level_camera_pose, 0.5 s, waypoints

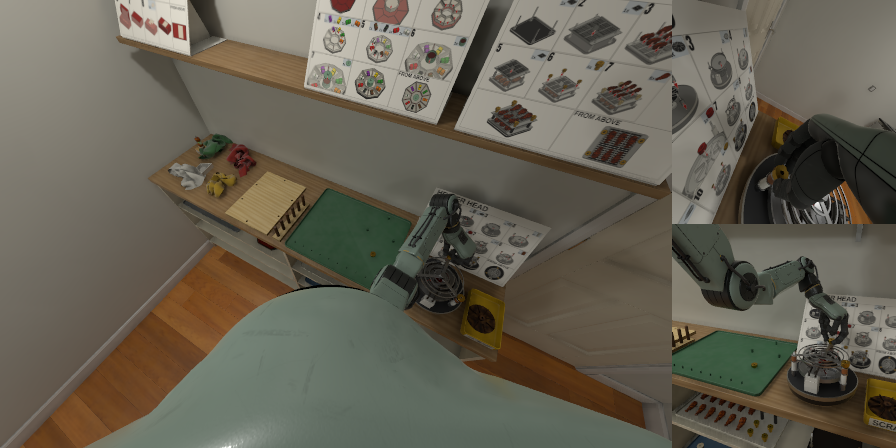R 454 798 391, 0 100 0, 73 0 -68, 15, tips 16 38 148, 30 73 150, 8 72 149, -14 51 67. Base. Camera 1807, 0 83 56, 100 0 0
R614699348500600500573500432015t500500500i500500500m500500500r500500500 B500500500

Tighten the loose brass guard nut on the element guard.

R614699348500600500532500405000t506513497i499494498m500495498
